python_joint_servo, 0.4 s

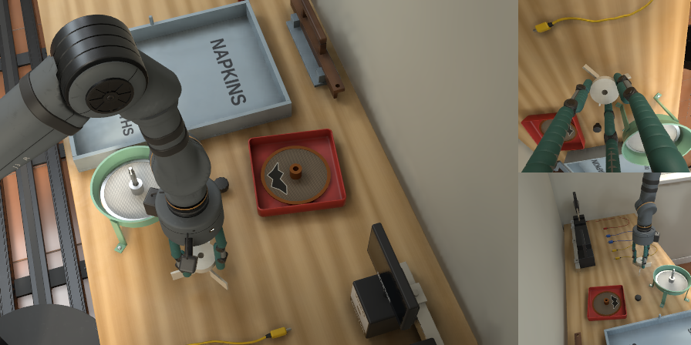R joints 53 -58 55 119 -1 8 -114, 468 -94 78, -1 0 -100, -89 -45 0, 51. Torso joints 866. Camera 452 -657 1187, 12 53 -84, 96 -28 -4
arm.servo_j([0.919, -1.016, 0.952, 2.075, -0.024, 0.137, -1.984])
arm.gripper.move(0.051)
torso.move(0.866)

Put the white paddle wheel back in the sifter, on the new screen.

arm.servo_j([0.875, -1.023, 0.651, 2.191, -0.085, 0.355, -1.984])
arm.gripper.move(0.046)
